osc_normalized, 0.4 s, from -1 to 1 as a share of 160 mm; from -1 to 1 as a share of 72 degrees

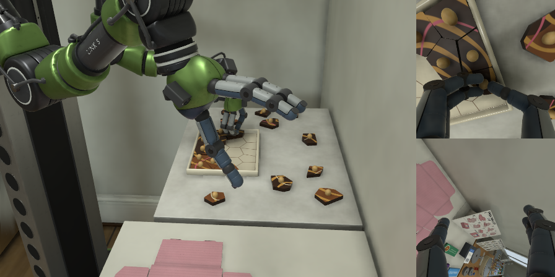R 775 -233 418, 85 -1 -53, 53 1 85, 126, tips 0 -75 146, 12 74 147, -12 74 147. L 322 434 18, 1 -3 -100, -1 100 -3, 5, tips 0 11 129, 12 -12 131, -12 -10 130. Base. Camera 1006 -660 687, -52 71 -47, 82 57 -4

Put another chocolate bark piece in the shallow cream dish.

[0.000, 0.000, 0.000, 0.000, 0.000, 0.000, -1.00, 0.000, 0.000, 0.000, 0.000, 0.000, 0.000, 0.000, 0.000, 0.000, -0.006, -0.002, 0.006, 0.000, 0.000, 0.000, 0.94, 0.000, 0.014, -0.003, 0.000, -0.023, 0.017, 0.000, -0.011, 0.011, 0.000, 0.000, 0.000]
